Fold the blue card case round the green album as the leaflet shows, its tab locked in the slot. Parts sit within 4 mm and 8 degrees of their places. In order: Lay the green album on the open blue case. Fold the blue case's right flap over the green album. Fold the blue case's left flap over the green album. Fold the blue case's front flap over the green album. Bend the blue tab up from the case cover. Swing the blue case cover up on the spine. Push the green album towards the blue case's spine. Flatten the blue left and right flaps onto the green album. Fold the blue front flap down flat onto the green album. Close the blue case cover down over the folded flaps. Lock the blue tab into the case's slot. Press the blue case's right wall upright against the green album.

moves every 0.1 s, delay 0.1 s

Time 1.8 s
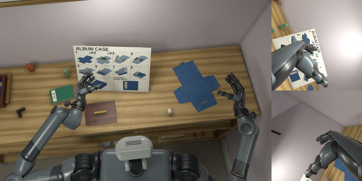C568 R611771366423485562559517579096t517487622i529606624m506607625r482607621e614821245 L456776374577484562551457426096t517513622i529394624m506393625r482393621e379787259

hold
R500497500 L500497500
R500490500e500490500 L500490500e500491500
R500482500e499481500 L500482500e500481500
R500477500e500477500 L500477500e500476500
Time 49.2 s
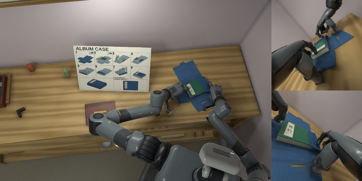C568 R617851389501595530504470595029t517515608i527577609m506544575r487540567e657825271 L574850386534591522423540451037t517490614i527417616m506456575r487460566e461796326

L505503504
L505503504t501500501
hold
hold
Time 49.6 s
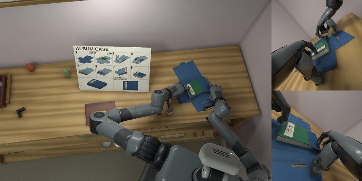C568 R617851388501595530504470595029t517515608i527577609m506544575r487540567e657825271 L575850386533592522423540450039t516492614i527417616m506456575r487460566e462796327

Lt502498500
R501511500 L504504503t502497500
L503504503
R500511501 L502501502501500498500t502496500
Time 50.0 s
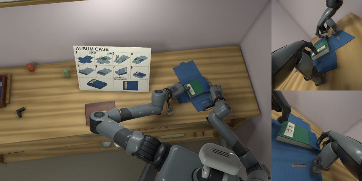C568 R617851388501595530504470595029t517515608i527577609m506544575r487540567e657825271 L575850386533592522423539450039t516493615i527417616m506456575r487460566e462796328

L501494501502500497500
R501511500 L502488502502500496500
L503484502502500495500t502496499
L505484504503500495500t502495499
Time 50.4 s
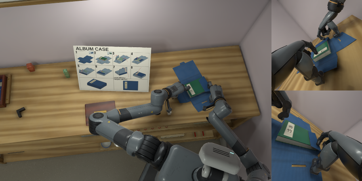C568 R617851389501595530504470595028t517515608i527577609m506544575r487540567e657825271 L575846386536590523424543451039t517492615i527417616m506456575r487460566e461796326

L507485505503499495500t501495499
L509486505503499495500
L509488506503500495500
L510490506503500496500
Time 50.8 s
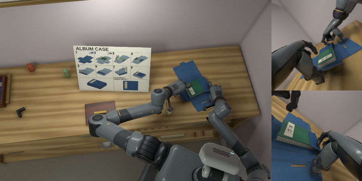C568 R617851389501595530503470595029t517515608i527577609m506544575r487540567e657825271 L577839388542587527427550453036t518490614i527417616m506456575r487460566e461797324

L510492506502500496500t500498500
L507495505501500497500
Lt499499500
L502500502
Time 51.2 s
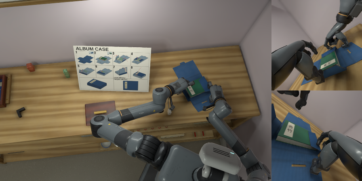C568 R617851389501595530503470595029t517515608i527577609m506544575r487540567e657825271 L580836389546584530430555455036t518489614i527417616m506456575r487460566e463801324

Lt499500500
hold
Lt499500500
Lt499500500
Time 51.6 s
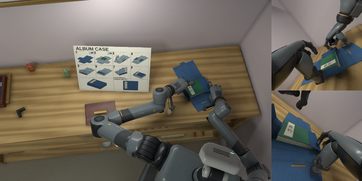C568 R617851389501595530503470595029t517515608i527577609m506544575r487540567e657825271 L581835389546584530430555455036t517489614i527417616m506456575r487460566e463801324

L501502503t499500500
hold
L500502502t500500501
Lt500500501
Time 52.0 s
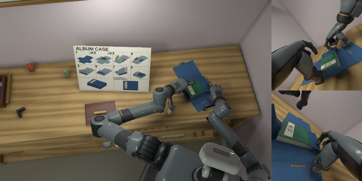C568 R617851389501595530503470595029t517515608i527577609m506544575r487540567e657825271 L581835390546584530430555455037t517490614i527417616m506456575r487460566e463801324

Ri500499502
L501502502
hold
hold
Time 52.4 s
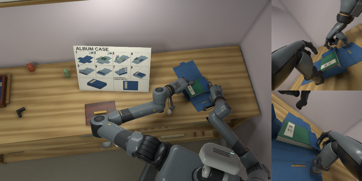C568 R617851388501595530503470595029t517515608i527577609m506544575r487540567e657825271 L581836390546584530430555455038t517491615i527417616m506456575r487460566e463801324

hold
hold
L504499503501500498500
L507496505502500497500
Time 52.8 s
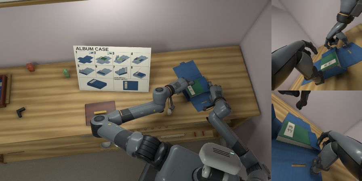C568 R617851388501595530503470595029t517515608i527577609m506544575r487540567e657825271 L581835390546584530430555455038t517491615i527417616m506456575r487460566e463801324

L509496506502501497500
L509496507502501498500t500499499
L509498506501500498500
Ri500499503 L508498505501500498500
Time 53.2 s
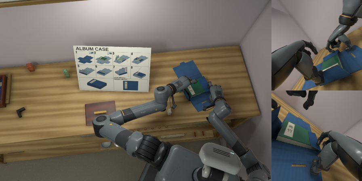C568 R617851389501595530503470595029t517515608i527577609m506544575r487540567e657825271 L584833392550581532432559457038t517491615i527417616m506456575r487460566e465804325

L504496503500500500500
L499494502
L494494500498500502500t501500500
L489497498497500504500
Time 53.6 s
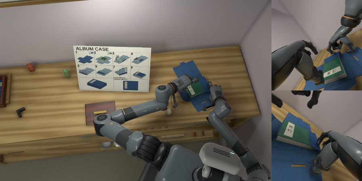C568 R617851388501595530503470595029t517515608i527577609m506544575r487540567e657825271 L585831392550581532432559457037t517490614i527417616m506456575r487460566e466804327

L485503496497500505500e488475502
L482510495497499505500
Ri500499502 L481517494496500506500t499500500
L482521494496500506500
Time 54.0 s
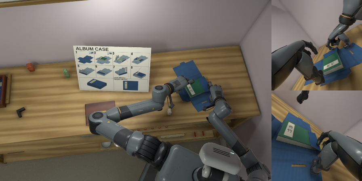C568 R617851388501595530503470595029t517515608i527577609m506544575r487540567e657825271 L578833390543586528428552454037t518490614i527417616m506456575r487460566e461795327

L485525495496500505500
L489526497497500504500
L495524500498500504500
L501519501
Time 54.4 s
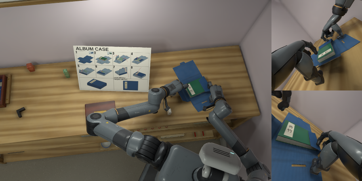C568 R617851388501595530503470595029t517515608i527577609m506544575r487540567e657825271 L572844387537590524424544452037t517490614i527417616m506456575r487460566e459792325

L502511502499500501500
L501505501
Ri500500502
hold
L502500502
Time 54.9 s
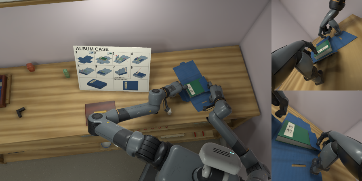C568 R617851389501595530503470595029t517515608i527577609m506544575r487540567e657825271 L572848388536590523424543451037t517490614i527417616m506456575r487460566e460794325

R501511500 L511496504
L519491506
L518489506501500498500
L513489505503500496500
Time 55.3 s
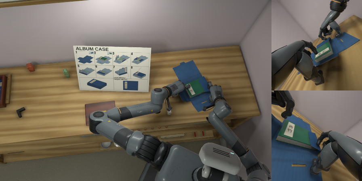C568 R617851388501595530503470595029t517515608i527577609m506544575r487540567e657825271 L576845389536590523424543451037t517490614i527417616m506456575r487460566e462795328

L510489505503500495500
L510490505502500496500
Ri500499503 L513493507500500499500
L514495508499500502500
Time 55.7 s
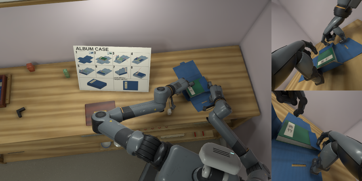C568 R617851388501595530503470595029t517515608i527577609m506544575r487540567e657825271 L581840390541587527427549453037t517490614i527417616m506456575r487460566e464799329

L509497506t501500501
hold
hold
hold
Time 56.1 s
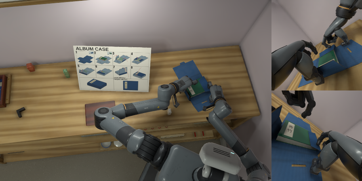C568 R617851389501595530503470595029t517515608i527577609m506544575r487540567e657825271 L585838392540588526426547453038t517491615i527417616m506456575r487460566e467798333

hold
L509501505497500504500t500502504i500497504
L516501508494500508500t500508509i500491510e516478532
L519501511493499510500t501511509i501489509
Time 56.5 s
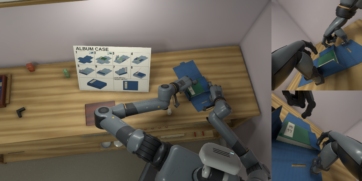C568 R617851388501595530503470595029t517515608i527577609m506544575r487540567e657825271 L586839392538589524425545452039t517492616i527416616m506456575r487460566e468796336

L518502511492498511500t502508505
L517504510491498513500t502502501i500497500
L516507509491498513500t502499500i500499500
L516509508491498512500t502498500
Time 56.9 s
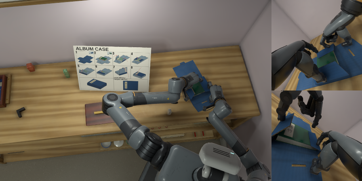C568 R617851388501595530503470595029t517515608i527577609m506544575r487540567e657825271 L593840396521597514420526446056t517503624i528405625m506456575r487460566e478788350

Ri500500502 L514510508492498511500
L510509507494498509500t501498500
L507508505495497506500
L504507504497498503500t501495501
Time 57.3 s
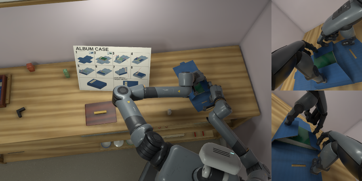C568 R617851388501595530503470595029t517515608i527577609m506544575r487540567e657825271 L598844399504600503419505442059t517505623i528405625m506456575r487460566e490786358

L503506503t501494501
L501506502500500501500t501494501
R501510500 L500506501t501493502
R501505499i500499502 Li500499500
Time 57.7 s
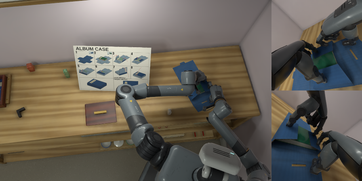C568 R617851388501595530503470595029t517515608i527578609m506544575r487540567e657825271 L599845399501600501420501441058t518505623i528405625m506456575r487460566e493786359

R503499497498499500500 Lt500494501
R510494488503495500500
R517489478509490500500i500497500 L500506501
R517487472509487500500i500500499
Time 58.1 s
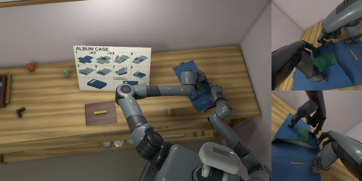C568 R618850386500595531500469595029t517515608i527577611m506544575r487540567e659824268 L599845400501600501419502441055t518502624i528404625m506456575r487460566e493786359

R512489473506487500500i500500498 Li500501500
R505498484502492500500 Lt499497501
R502505495500497501500
R501506500 Lt499498500i500502500
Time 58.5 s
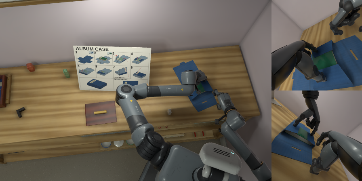C568 R624846375494591540485459590028t517515608i527576609m506544575r487540567e669821254 L599845400501600501419501441056t517502624i528403625m506456575r487460566e493787359

hold
Lt499499500i500503500
hold
hold
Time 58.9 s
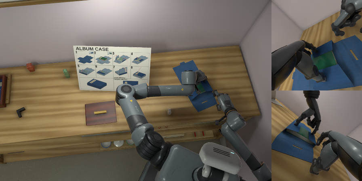C568 R624847375493591540485459590028t517515608i527577609m506544575r487540567e669821253 L599845400501600501419501441056t517502624i528403624m506456575r487460566e493787359

hold
R499500501 Lt499499500
hold
Li499503501
R500500500 Lt499500500
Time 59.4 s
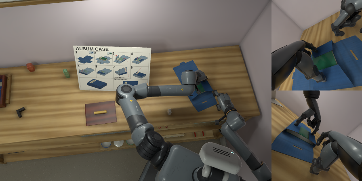C568 R623847375493591540485459590028t517515608i527577609m506544575r487540567e669821253 L599845400501600501420501441056t517502624i528404624m506456575r487460566e493787359

Li499504502
hold
R501502501t500495505i500506506 L498507500500500500500i500504501
R501505502i500505506 Li500501500
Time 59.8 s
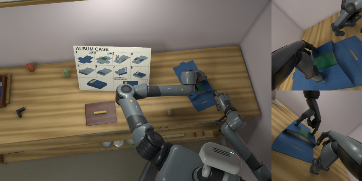C568 R623847375493591540485459590028t517515608i527577609m506544575r487540567e669821253 L600845400502600501419502441056t517503624i528404626m506456575r487460566e493787359

R500507502i500505505 L498508500500500500500t500495501i500504501m500500499
R500508502t500498502i500502502 Lt500489501i499509501m500500497r500500497
R500508501 L497508500t500486501i499512501
R500508501t500499501 L497508500t500485501i499514501m500500497r500500497
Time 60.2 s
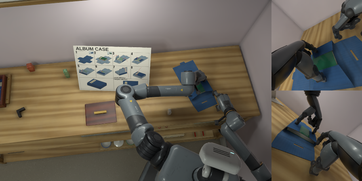C568 R624849375493591540485459590037t517510613i527583615m506544575r487540567e668821253 L599845400503600502419503441055t517502624i528405626m506456573r487460565e492787359

R499505503 L497508500m500500497r500500497
R499503505 L496509500t501492501i500508500m500500497r500500497
R498503506 L496509500t501497501i500503500m500500497
R498503507 Lt501500500i500499500m500500497r500500497
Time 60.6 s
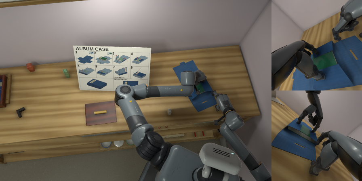C568 R623851376493591540485459590037t517510614i527583616m506544575r487540567e667822254 L599845399502600502419503441044t516495625i527413626m506456570r487460561e492787358

R498502507t501499501 Lt500503500i500497500m500500497r500499498
R499502505 Lt500504499i500496499
R499503504 Lt500505499i500495499m500500501r500499501
Lt500505499m500500503r500500503
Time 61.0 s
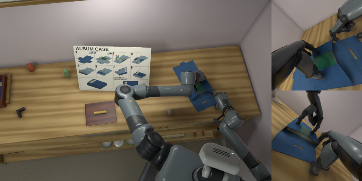C568 R622850378493591540485460590038t517509614i527583616m506544575r487540567e667822256 L599845399502600501419502441046t516495625i527410626m506456567r487459559e492786359

Rt501500501 Lt501505500i501497500m500500504r500500504
Lt501505500m500500503
Lt501505500i500498500m500500503r500500503
hold
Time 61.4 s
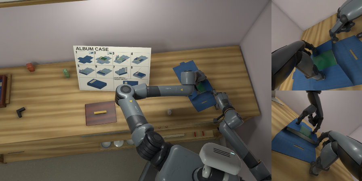C568 R622850378493592540485460590038t517509614i527583616m506544575r487540567e667822256 L599845399502600501419502441048t516496625i528407626m506456571r487459563e492786359

Lm500500502
Lt501505499r500500501
hold
Rt501501501
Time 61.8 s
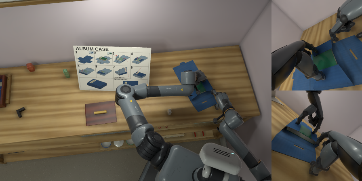C568 R622850378493592540485460590038t517509614i527583616m506544575r487540567e667822256 L599845399501600501419502441050t516497624i528406626m506456573r487459565e492786359

hold
hold
hold
hold
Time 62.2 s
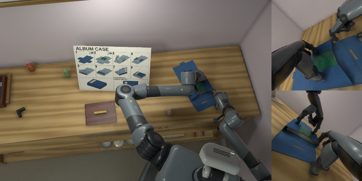C568 R622850378493592540485460590038t517509615i527583616m506544575r487540567e667822256 L599845399501600501419502441051t516499624i528406625m506456573r487459565e492786359

Lm500500501
Lt501503500r500500501
Li500499500
Rt502502501 Lt501503500
